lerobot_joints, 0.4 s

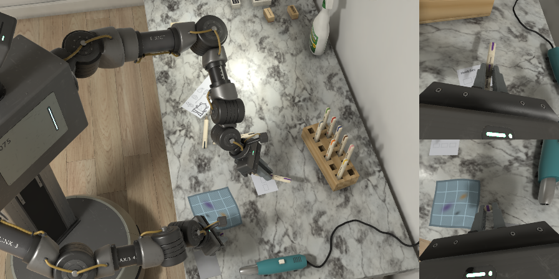R joints 59 -11 -70 50 -49 -25 -124, 581 199 795, 23 54 -81, 92 -38 1, 15. L joints 68 62 -98 103 -29 -49 -46, 588 451 818, 66 21 -72, 40 -91 10, 15. Torso joints 728. Camera 903 -331 2272, -31 45 -84, 82 58 1
{"right_j1.pos": 59.3, "right_j2.pos": -11.5, "right_j3.pos": -70.2, "right_j4.pos": 50.0, "right_j5.pos": -48.8, "right_j6.pos": -24.8, "right_j7.pos": -123.9, "right_grip.pos": 14, "left_j1.pos": 67.7, "left_j2.pos": 61.7, "left_j3.pos": -97.8, "left_j4.pos": 103.3, "left_j5.pos": -29.2, "left_j6.pos": -49.3, "left_j7.pos": -46.1, "left_grip.pos": 14, "t1.pos": 727.6}

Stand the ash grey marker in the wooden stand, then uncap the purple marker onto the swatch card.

{"right_j1.pos": 58.0, "right_j2.pos": -12.6, "right_j3.pos": -71.6, "right_j4.pos": 46.1, "right_j5.pos": -45.9, "right_j6.pos": -22.9, "right_j7.pos": -125.9, "right_grip.pos": 0, "left_j1.pos": 65.7, "left_j2.pos": 61.2, "left_j3.pos": -100.8, "left_j4.pos": 102.7, "left_j5.pos": -23.2, "left_j6.pos": -53.0, "left_j7.pos": -54.0, "left_grip.pos": 0, "t1.pos": 727.6}
